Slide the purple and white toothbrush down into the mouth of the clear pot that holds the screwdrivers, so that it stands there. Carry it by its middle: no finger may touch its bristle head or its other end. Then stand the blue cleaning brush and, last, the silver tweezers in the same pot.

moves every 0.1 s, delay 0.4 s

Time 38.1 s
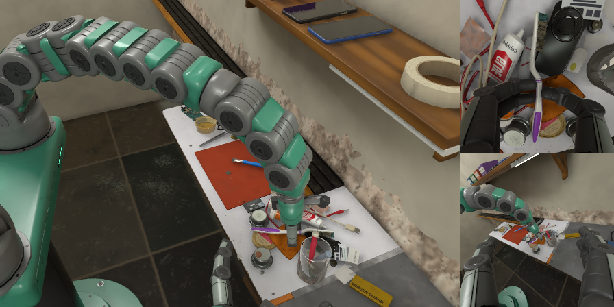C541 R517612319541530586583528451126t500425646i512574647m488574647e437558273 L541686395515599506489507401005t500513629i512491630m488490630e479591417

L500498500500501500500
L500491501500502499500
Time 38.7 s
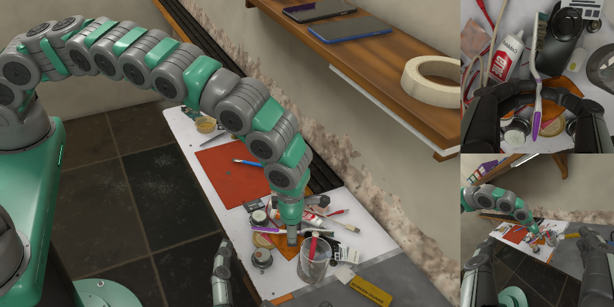C541 R517612319541530586583528451126t500425646i512574647m488574647e437558273 L541685395515599505488507401005t500513629i512491630m488491630e479590417

L500460495495519489500
L500460493493521487500
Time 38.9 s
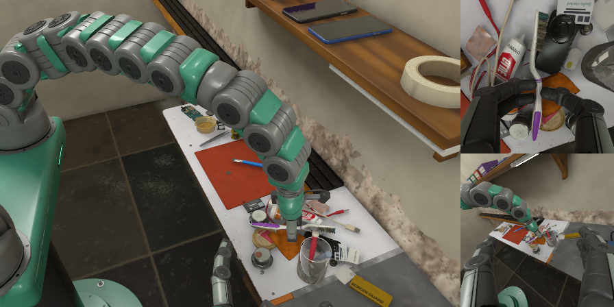C541 R517612319541530586583528451126t500425646i512574647m488574647e437558273 L541681395517598504484507401005t500513629i512491630m488491630e478587418

L501462491491521486500
L502463490490520486500
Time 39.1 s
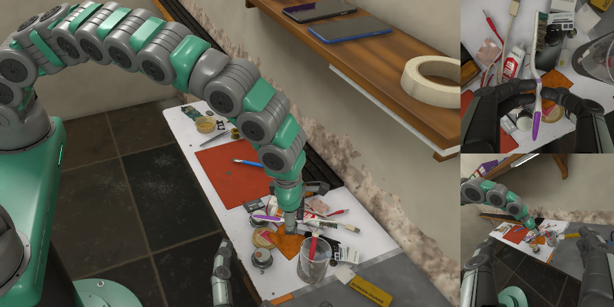C541 R517612319541530586583528451126t500425646i512574647m488574647e437558273 L541673394523597500475506403005t500513629i512491630m488491630e474581418

L503466489489517486500
L503470488488515487500e492480517
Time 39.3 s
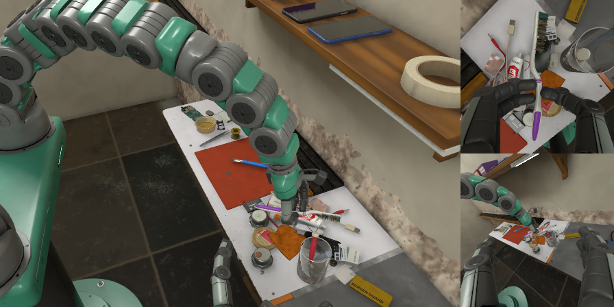C541 R517612319541530586583528451126t500425646i512574647m488574647e437558273 L541665393531595492461505408005t500513629i512491630m488491630e468572418

L503473488488513487500e496487520
L504474488486511487500e500491524
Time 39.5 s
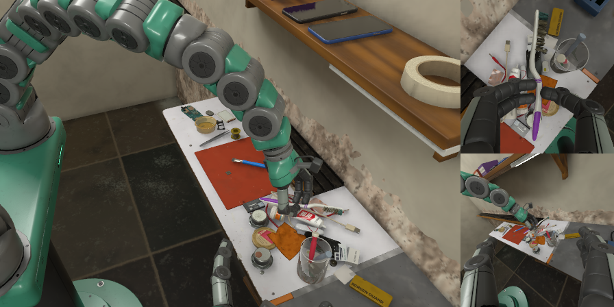C541 R517612319541530586583528451126t500425646i512574647m488574647e437558273 L542656391539590480448503415005t500513629i512491630m488491630e463564419

L504476485485510487500e504496527
L505479485484508487500e507502527
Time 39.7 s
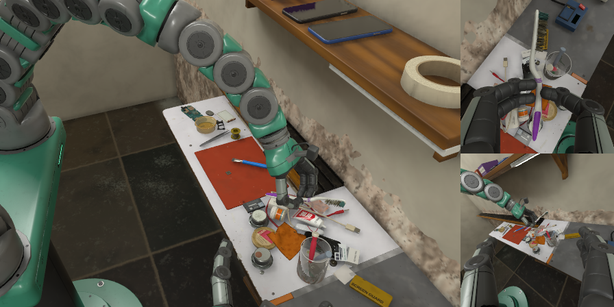C541 R517612319541530586583528451126t500425646i512574647m488574647e437558273 L542649388544584467438502421005t500513629i512491630m488491630e460558422

L507480484483506487500e508509523
L509480483481504486500e510515522
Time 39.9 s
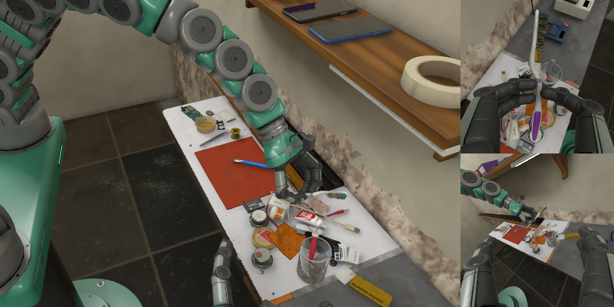C541 R517612319541530586583528451126t500425646i512574647m488574647e437558273 L543643385548576456431501427005t500513629i512491630m488491630e459555426

L512484482480501485500e513525522
L515488481479498485500e515534517
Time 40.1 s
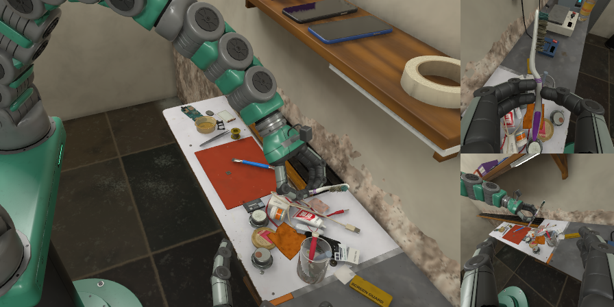C541 R517612319541530586583528451126t500425646i512574647m488574647e437558273 L544638382551565444427499432005t500513629i512491630m488491630e459554431

L519497482480496485500e518543505
R500500500 L524506484483494486500e520551495
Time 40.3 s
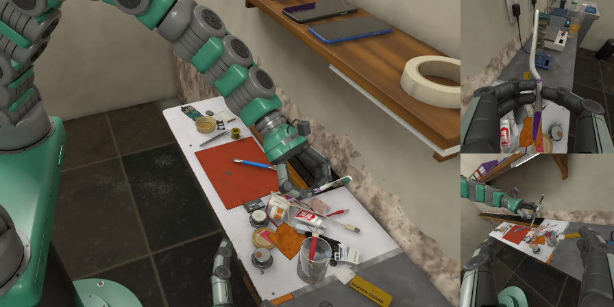C541 R517612319541530586583528451126t500425646i512574647m488574647e437558273 L546633378555552435424498435005t500513629i512491630m488491630e461555436

L522513489489495490500
L516512495
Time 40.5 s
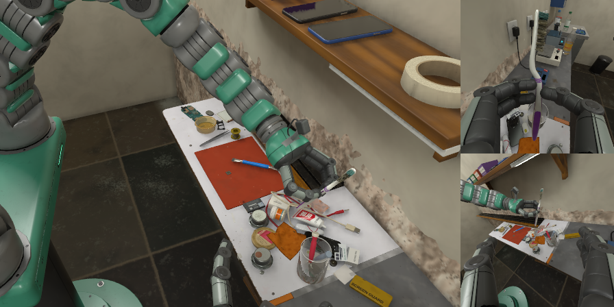C541 R517612319541530586583528451126t500425646i512574647m488574647e437558273 L548630374560536428424496435005t500513629i512491630m488491630e463560440

R500500500 L509508498
L504505499
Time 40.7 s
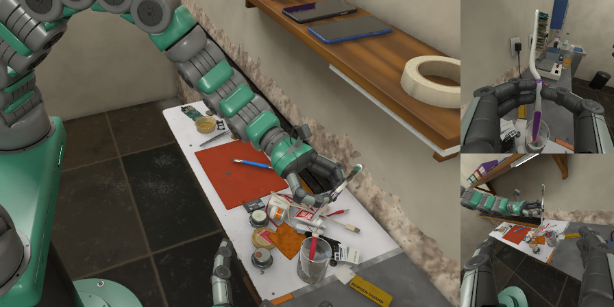C541 R517612319541530586583528451126t500425646i512574647m488574647e437558273 L553630370565519427426494433005t500513629i512491630m488491630e467568442

hold
hold
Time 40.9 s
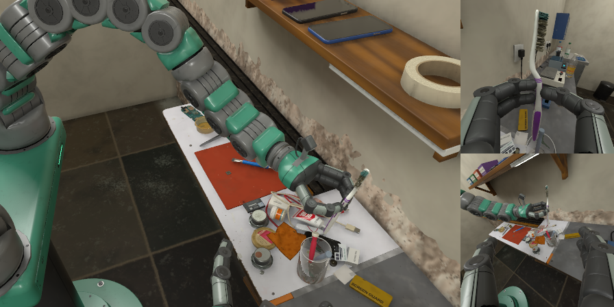C541 R517612319541530586583528451126t500425646i512574647m488574647e437558273 L557632368568511428428494431005t500513629i512491630m488491630e471578440

L498507497
L496514496500499500500
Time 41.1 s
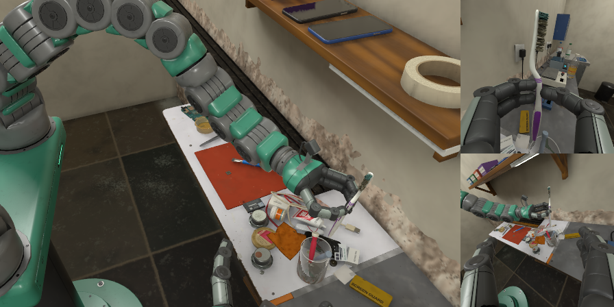C541 R517612319541530586583528451126t500425646i512574647m488574647e437558273 L559634368568510428428494431005t500513629i512491630m488491630e472581439

L496519498
L496521500
